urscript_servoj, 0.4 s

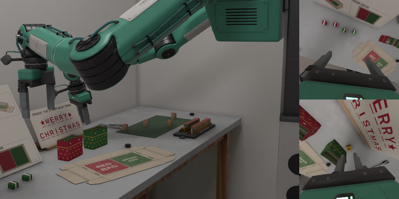R joints 54 5 -62 41 44 -89 -21, 685 -122 94, -13 -18 -97, 81 -59 0, 27. L joints 41 42 -46 95 56 -98 36, 593 304 233, 0 0 -100, 0 -100 0, 110. Torso joints 828. Base. Camera -117 1284 486, 35 -92 -19, -94 -35 -1
servoj([0.9361, 0.0787, -1.0840, 0.7214, 0.7655, -1.5530, -0.3626]) # right
rq_move(192) # right
servoj([0.7169, 0.7332, -0.7969, 1.6527, 0.9800, -1.7132, 0.6315]) # left
rq_move(0) # left
set_torso([0.828])
set_base([0.000, 0.000, 0.0000])

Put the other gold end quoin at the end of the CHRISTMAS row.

servoj([0.9268, 0.0640, -1.0856, 0.6734, 0.7581, -1.5156, -0.3804]) # right
set_base([0.000, 0.000, 0.0004])
